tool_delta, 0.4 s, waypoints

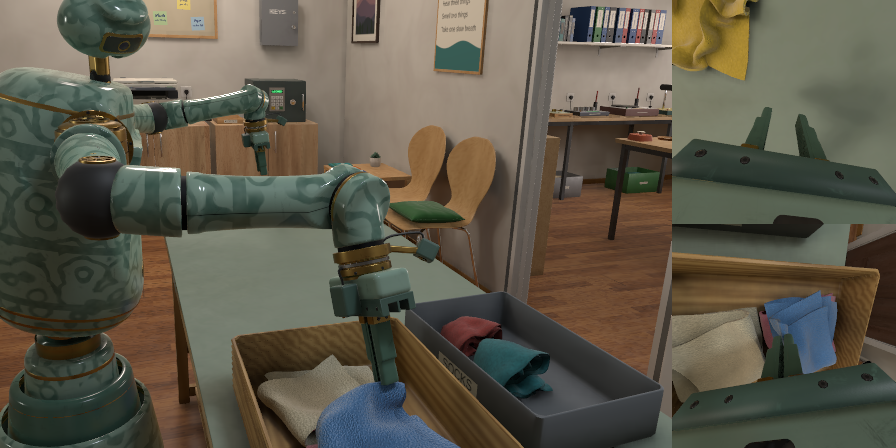R 67 366 640, 21 93 -30, 48 -36 -80, 3. L -216 348 1796, 11 99 11, 32 7 -94, 34. Base. Camera 469, 1 28 96, 100 -2 0

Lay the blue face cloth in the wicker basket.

R512505510497496510497 L500500500 B500500500
